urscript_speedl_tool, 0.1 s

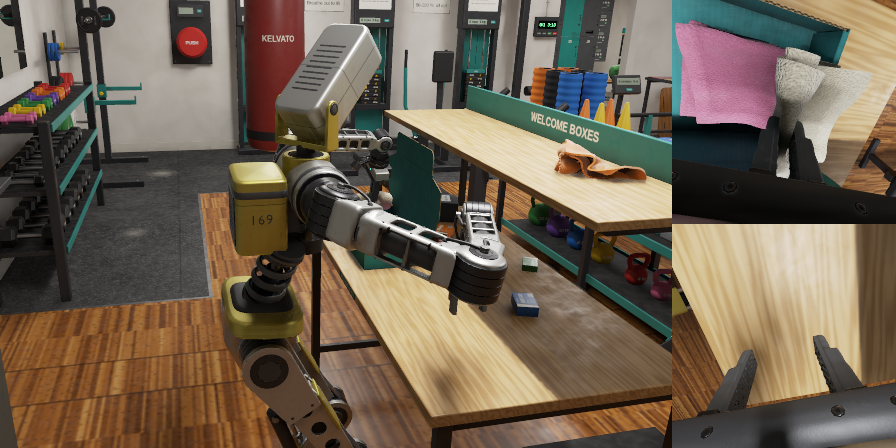R 301 619 1245, 0 100 0, 97 0 23, 59. L 138 607 2038, -7 96 26, -23 -27 93, 12. Base. Camera 750, 1 33 94, 100 -2 0

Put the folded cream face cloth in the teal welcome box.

speedl(in_tool([0.000, 0.000, 0.000, 0.00, 0.00, 0.00]), a=5) # right
rq_move(117) # right
speedl(in_tool([0.004, -0.079, 0.043, 0.06, 0.01, 0.00]), a=5) # left
rq_move(240) # left
set_base([0.000, 0.000, 0.00])
